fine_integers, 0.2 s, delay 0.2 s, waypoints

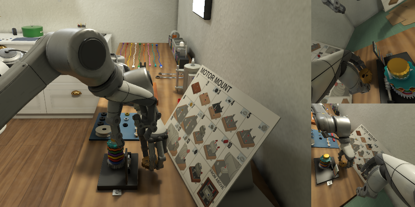R 662 -214 223, 2 2 -100, 68 73 3, 50, tips 13 17 133, 25 84 135, 7 84 135, -11 44 71. L 676 -51 50, 1 -2 -100, -56 83 -3, 49, tips 13 -18 134, 26 -82 135, 7 -84 135, -11 -44 70. Base. Camera 774 -746 536, -11 91 -40, 99 13 2
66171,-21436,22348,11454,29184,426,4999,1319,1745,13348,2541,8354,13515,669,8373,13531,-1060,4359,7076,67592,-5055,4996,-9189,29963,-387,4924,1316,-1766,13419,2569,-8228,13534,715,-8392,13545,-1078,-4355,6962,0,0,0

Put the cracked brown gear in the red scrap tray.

66132,-21422,22390,11388,29160,380,4985,1305,1681,13346,2620,8319,13526,666,8366,13535,-1064,4403,7046,67658,-1282,11158,-9190,29962,-366,3424,1416,-2966,13219,2469,-7628,13434,615,-7592,13345,-1078,-4354,6562,-13,0,-4
